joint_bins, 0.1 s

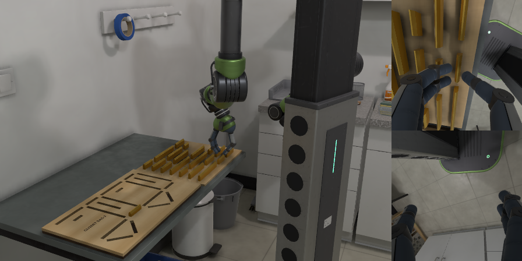R joints 0 -28 84 0 -112 0, 71 -221 804, -28 0 -96, 96 0 -28, 126, tips 0 -75 146, 12 74 147, -12 74 147. L joints -35 -7 86 28 -99 55, 301 19 860, 10 4 -99, -93 -34 -11, 15, tips 0 17 145, 12 -16 147, -12 -16 147. Torso joints 827. Base. Camera -803 1182 1484, 70 -64 -32, -68 -73 -1

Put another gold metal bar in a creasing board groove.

128 128 128 128 128 128 255 128 128 128 128 128 128 128 128 128 128 129 124 128 131 127 30 128 128 128 128 128 128 128 128 128 128 128 128 128
